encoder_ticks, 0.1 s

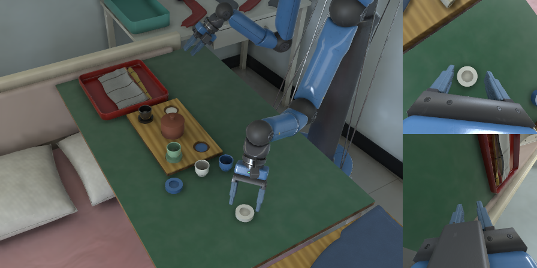R joints 4 -6 134 3 -86 -93, 502 -235 87, 67 0 -75, 75 0 67, 33. L joints 38 28 89 -9 -92 -162, 531 610 64, 24 38 -89, 85 -53 0, 71. Torso joints 547. Base. Camera 884 1376 1097, -20 -71 -67, -97 25 2
2097,1984,3570,2083,1065,985,33,2479,2370,3064,1947,1002,201,71,547,0,0,2048

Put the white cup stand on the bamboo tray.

2097,1984,3570,2083,1065,985,33,2480,2367,3063,1947,1006,201,71,547,0,0,2048
